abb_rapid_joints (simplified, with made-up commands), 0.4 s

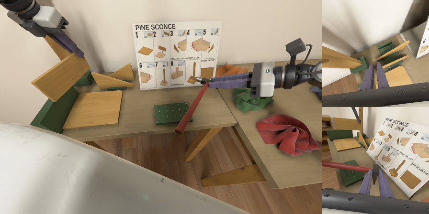R joints 68 48 -62 97 -66 53 -43, 531 -54 137, 19 85 -50, 98 -22 0, 20. L joints 105 87 -77 103 85 -95 24, 451 511 196, 41 10 -91, 17 -99 -3, 10. Torso joints 294. Base. Head 20 52. Camera 141 26 416, 58 21 -79, 34 -94 0
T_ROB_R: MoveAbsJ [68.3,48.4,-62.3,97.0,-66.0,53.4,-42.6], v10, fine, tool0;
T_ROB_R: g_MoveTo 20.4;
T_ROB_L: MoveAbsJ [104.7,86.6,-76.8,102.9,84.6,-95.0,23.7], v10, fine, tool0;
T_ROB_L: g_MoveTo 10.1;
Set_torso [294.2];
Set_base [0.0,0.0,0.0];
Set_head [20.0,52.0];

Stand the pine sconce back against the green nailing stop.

T_ROB_R: MoveAbsJ [68.2,48.4,-62.2,96.9,-65.7,53.5,-42.5], v10, fine, tool0;
T_ROB_R: g_MoveTo 0.2;
T_ROB_L: MoveAbsJ [100.9,94.8,-78.4,108.6,79.2,-93.3,37.3], v200, fine, tool0;
T_ROB_L: g_MoveTo 0.0;
Set_head [19.9,52.0];
